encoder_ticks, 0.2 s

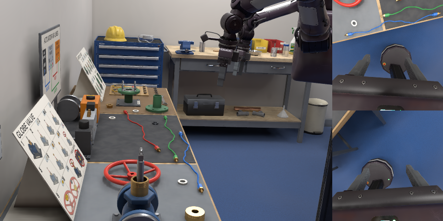R joints -15 115 3 116 -60 18 134, 411 -383 255, 9 10 -99, -14 -98 -12, 84. L joints -10 125 21 133 -65 26 158, 373 277 340, 9 -4 -100, 12 -99 5, 80. Torso joints 817. Base. Camera 110 1716 627, 30 -91 -28, -94 -32 5
1878,3352,2085,3369,1369,2248,3573,84,1934,3468,2288,3566,1309,2349,3841,80,817,0,0,2048

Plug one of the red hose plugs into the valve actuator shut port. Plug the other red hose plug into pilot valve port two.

2012,3272,1971,3400,1374,2203,3610,44,1918,3408,2233,3577,1340,2230,3868,40,820,0,0,2048
